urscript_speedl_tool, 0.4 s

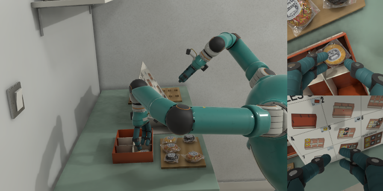R 159 441 1632, -67 71 23, 34 1 94, 15, tips 0 -16 145, 12 16 147, -12 15 147. L -43 607 1284, 0 100 1, -46 1 -89, 28, tips 0 25 146, 12 -20 147, -12 -21 146. Base. Camera 671, -2 30 95, 100 6 0

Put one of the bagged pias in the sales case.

speedl(in_tool([0.000, 0.000, 0.000, 0.00, 0.00, 0.00]), a=5) # right
rq_move(225) # right
set_thumb([0.000, 0.000, 0.000]) # right
set_index([0.000, 0.000, 0.000]) # right
set_middle([0.000, 0.000, 0.000]) # right
speedl(in_tool([0.002, 0.001, 0.010, 0.00, 0.00, -0.06]), a=5) # left
rq_move(244) # left
set_thumb([0.000, -0.031, -0.013]) # left
set_index([0.000, 0.021, -0.007]) # left
set_middle([0.000, 0.023, -0.007]) # left
set_base([0.000, 0.000, 0.000])
